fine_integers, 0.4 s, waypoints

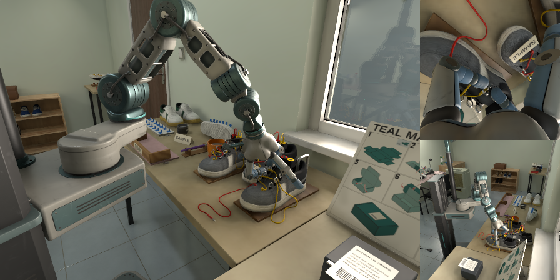R 448 -338 84, 39 -15 -91, 85 -32 42, 13, tips 0 -16 127, 124 0 138, 0 16 127, -124 0 138. Base. Camera -229 -583 456, 77 54 -35, 58 -82 0
44757,-33751,8364,22700,15761,3414,1326,0,-1641,12748,12356,0,13839,0,1584,12707,-12400,0,13792,0,0,0

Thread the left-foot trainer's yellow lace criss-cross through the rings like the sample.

44719,-33730,8380,22701,15761,3414,78,0,-918,12760,12366,0,13829,0,897,12720,-12409,0,13783,4,0,1
